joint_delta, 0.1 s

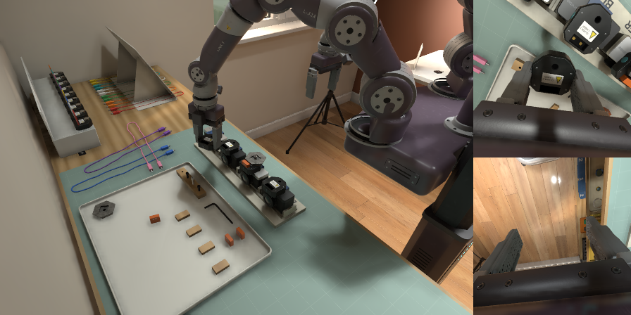R joints -39 13 27 99 0 41 39, 348 44 220, 0 0 -100, 0 100 0, 94. L joints 35 39 17 88 -1 35 80, 419 440 132, 0 1 -100, -91 -41 0, 56. Torso joints 772. Base. Camera -245 797 657, 65 -45 -62, -57 -82 0

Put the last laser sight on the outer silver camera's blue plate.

R500500500500501500500500 L435529475449507546450490 B500500500
